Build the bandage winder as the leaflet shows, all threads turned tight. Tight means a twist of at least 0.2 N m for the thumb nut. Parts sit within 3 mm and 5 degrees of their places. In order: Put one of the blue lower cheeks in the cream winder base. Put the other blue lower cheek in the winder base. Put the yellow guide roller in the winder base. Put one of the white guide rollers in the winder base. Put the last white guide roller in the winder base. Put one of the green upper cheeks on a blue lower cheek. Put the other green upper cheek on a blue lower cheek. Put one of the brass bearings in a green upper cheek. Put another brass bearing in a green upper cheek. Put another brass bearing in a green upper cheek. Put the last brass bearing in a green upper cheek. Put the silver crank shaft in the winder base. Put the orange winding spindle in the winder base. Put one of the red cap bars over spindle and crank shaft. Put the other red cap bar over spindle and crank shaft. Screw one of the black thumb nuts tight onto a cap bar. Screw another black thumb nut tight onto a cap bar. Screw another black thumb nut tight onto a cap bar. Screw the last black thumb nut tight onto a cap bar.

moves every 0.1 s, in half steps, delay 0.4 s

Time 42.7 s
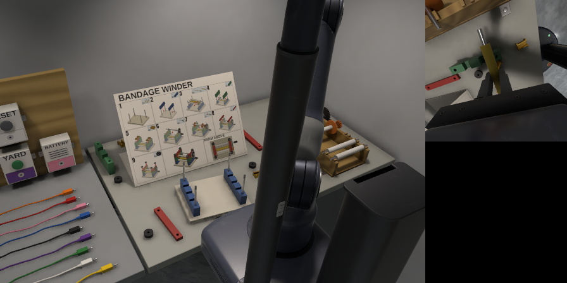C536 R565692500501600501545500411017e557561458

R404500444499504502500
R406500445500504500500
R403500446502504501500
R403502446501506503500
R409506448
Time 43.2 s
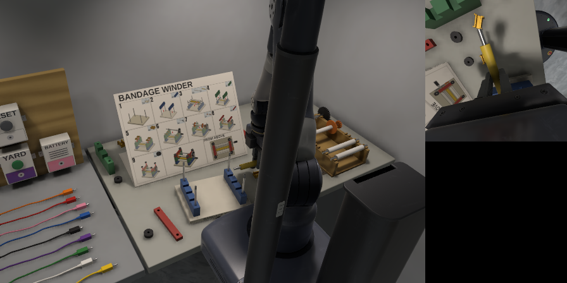C536 R539693485501600500541500409017e543557452

R414508453499504502500
R437512465
R460514477
R481510490
hold
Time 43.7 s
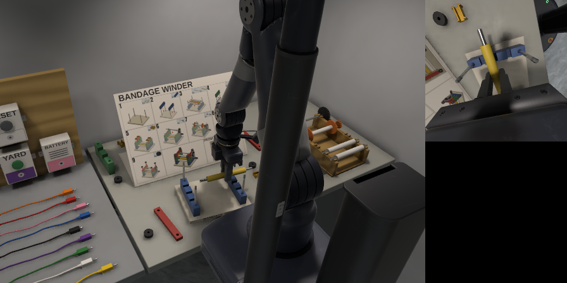C536 R514694471501600501537501407017e528557445

hold
hold
hold
hold
R502500501
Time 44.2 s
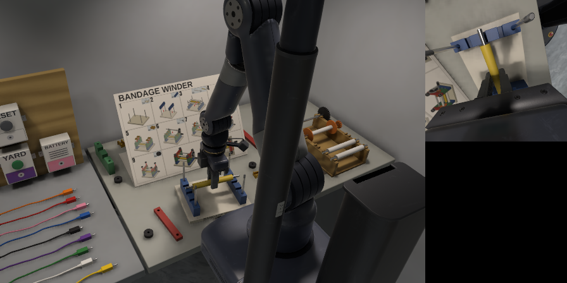C536 R508696468500600501537501407017e524558445

R504500502
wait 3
R500510500500502500500
R500522500
R500528500
R501524498
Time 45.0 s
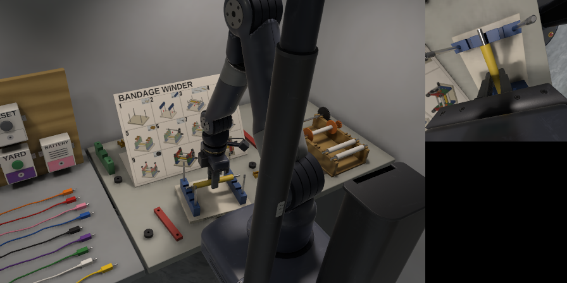C536 R508696468500600501537501407017e524558446

R501514498
hold
hold
R500506500
R499506502
